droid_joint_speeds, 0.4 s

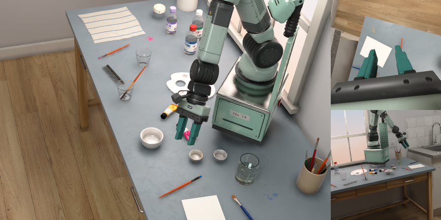R joints -41 22 37 130 -55 3 -125, 97 425 1069, -3 53 -85, 94 -27 -20, 40. Camera -247 1519 2253, 26 -68 -68, -90 -42 7

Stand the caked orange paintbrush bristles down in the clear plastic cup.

[0.52, 1.10, 0.75, -0.62, 0.37, 1.11, -0.46, 0.57]
